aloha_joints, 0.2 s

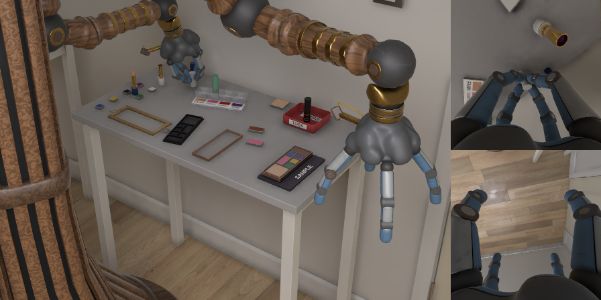R joints -20 45 94 107 -43 -99 -56, 494 -579 237, 3 0 -100, 88 -48 3, 195, tips 0 -110 179, 109 0 179, 0 109 179, -109 0 179. L joints 15 -11 8 100 1 -66 -87, 538 441 44, 34 16 -93, -43 90 0, 16, tips 0 18 180, 19 0 180, 0 -18 180, -20 0 180. Torso joints 610. Camera -215 -1402 1017, 36 76 -54, 90 -44 -2
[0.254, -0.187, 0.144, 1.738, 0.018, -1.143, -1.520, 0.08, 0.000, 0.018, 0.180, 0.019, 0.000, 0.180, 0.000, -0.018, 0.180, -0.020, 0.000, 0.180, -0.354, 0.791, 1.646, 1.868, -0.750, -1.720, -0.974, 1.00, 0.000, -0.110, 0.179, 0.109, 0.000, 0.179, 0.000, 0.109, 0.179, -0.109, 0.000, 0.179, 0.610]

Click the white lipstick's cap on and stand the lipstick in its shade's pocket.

[0.255, -0.188, 0.144, 1.742, 0.019, -1.146, -1.521, 0.00, 0.000, -0.009, 0.160, -0.021, -0.001, 0.149, 0.000, 0.021, 0.149, 0.020, 0.000, 0.150, -0.354, 0.791, 1.646, 1.868, -0.750, -1.720, -0.974, 1.00, 0.000, -0.110, 0.179, 0.109, 0.000, 0.179, 0.000, 0.109, 0.179, -0.109, 0.000, 0.179, 0.610]
